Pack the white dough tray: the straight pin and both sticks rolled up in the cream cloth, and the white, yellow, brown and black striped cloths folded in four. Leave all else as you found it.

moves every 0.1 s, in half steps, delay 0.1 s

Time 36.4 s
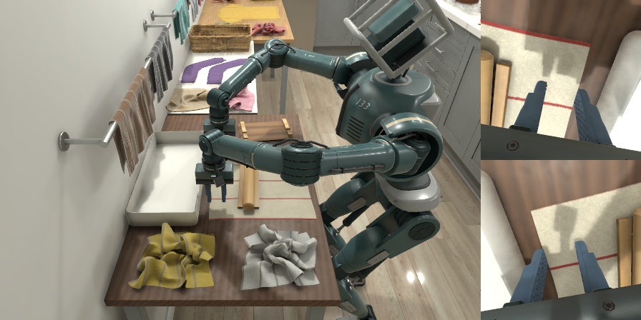C538 R481702517500600500600500500034e531629570 L481702455500600500400500500033e534628405

R498526499 L500526500
R498518500 L500518500
hold
R502502500
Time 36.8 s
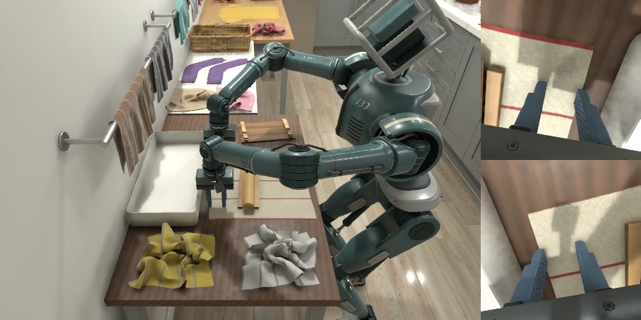C538 R481707517500600500600500500034e531631570 L481707455500600500400500500033e533630406

L500500500
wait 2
R500502500 L500502500
R500504500 L500506500
R500508500 L500508500
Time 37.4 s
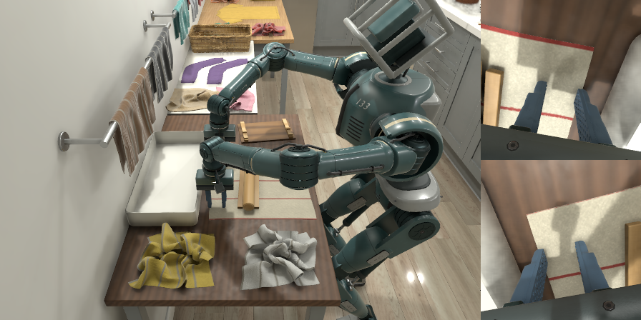C538 R481707517500600500600500500034e531631570 L481707455500600500400500500033e533631406

R500510500 L500510500
R500508500 L500508500
R500506500 L502508500
hold
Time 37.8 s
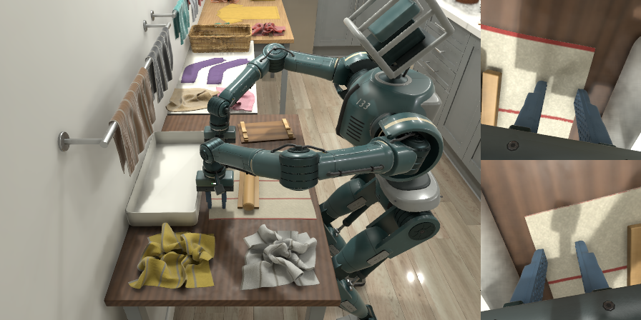C538 R481709517500600500600500500034e531632570 L481708455500600500400500500033e533631406

hold
R502504500500500500494 L504506499500500498495
R504502499500500500490 L506504499500500498490
R506502500 L508504500
R506502500500500500494 L506504500500500500494
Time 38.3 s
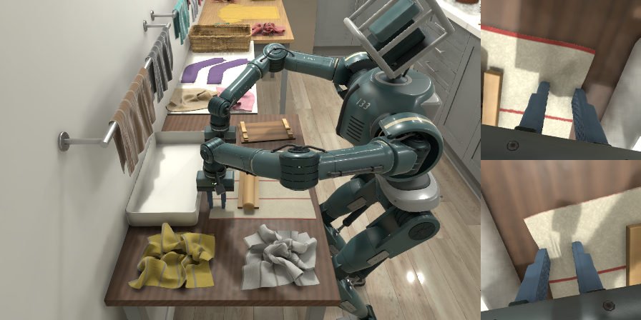C538 R482709517500600500600500500024e531632570 L482708455500600500400500500023e533631405

R506502500 L508504500
R506502500500500500494 L508504498500500500495
R506502500 L508504498
R506502500500500498494 L508504498500500498494
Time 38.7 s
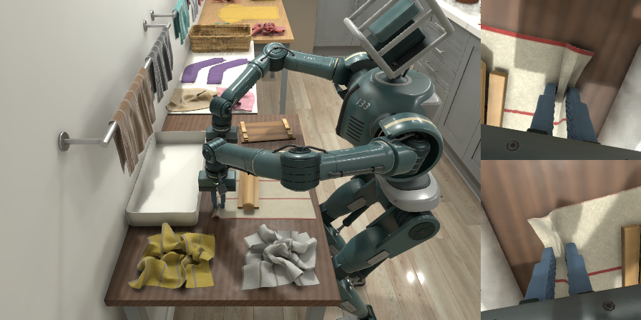C538 R483709516499600500600501500012e531631571 L483708455500600500400500500013e534631404

R507502502500500498494 L508504500500500498494
R509502502 L510504499
R506502500500500500495
hold
